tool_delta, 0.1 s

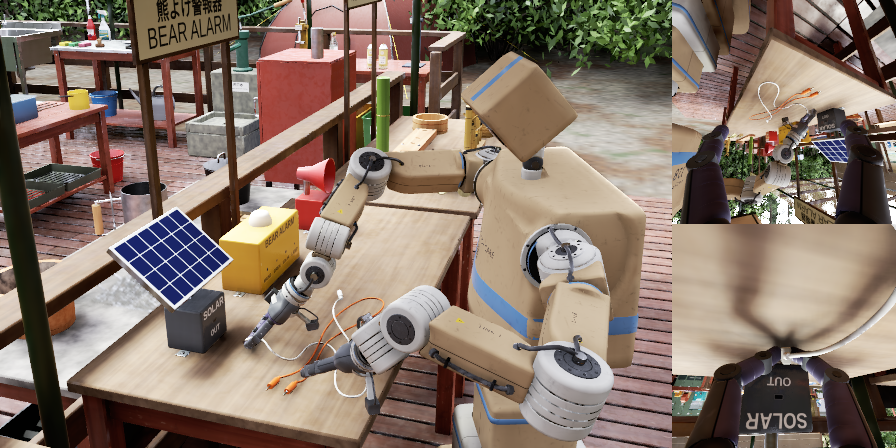R -193 796 1395, -64 76 10, -16 0 -99, 3, tips 0 -9 144, 0 10 146. L 17 651 1051, -18 63 76, -97 0 -23, 126, tips 0 75 146, 0 -74 147. Base. Camera 811, 0 35 93, 100 1 0

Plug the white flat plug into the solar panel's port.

R501500501500500500504t500497500i500503500 L500500500 B500500500
